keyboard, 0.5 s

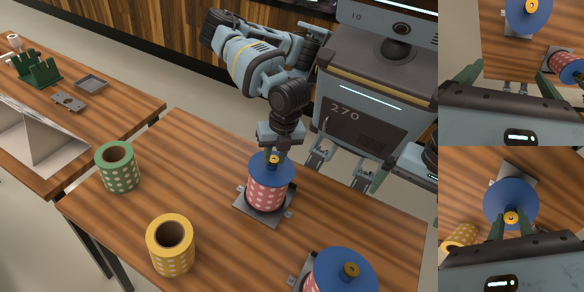R 164 586 520, 0 100 0, 99 0 11, 29. L 378 477 313, 0 100 0, -78 0 62, 110. Base. Camera 793, 2 72 69, 100 -3 0

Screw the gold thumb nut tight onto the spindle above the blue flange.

R> d1 e48 x10
